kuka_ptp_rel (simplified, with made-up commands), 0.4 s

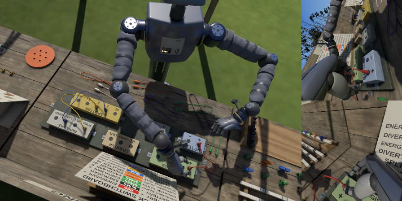R joints 79 11 -85 54 81 -33 59, 728 75 146, -3 70 -72, 100 0 -5, 16, tips 15 25 125, 15 69 126, 6 43 74, -10 40 66, -22 39 59. L joints 71 70 -80 101 126 -37 -88, 561 247 150, 51 -20 -84, -4 97 -25, 16, tips 15 -25 125, 15 -69 125, 6 -43 74, -10 -41 66, -22 -39 59. Torso joints 731. Base. Camera 812 -189 1081, -43 8 -90, 1 100 9

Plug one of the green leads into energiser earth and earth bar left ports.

R: PTP_REL {A1 0.27, A2 0.23, A3 0.01, A4 0.51, A5 -0.22, A6 -0.26, A7 0.48}
R: GRIP(15.6)
L: PTP_REL {A1 -5.13, A2 -3.90, A3 5.03, A4 -9.02, A5 5.27, A6 -8.46, A7 -23.58}
L: GRIP(15.5)
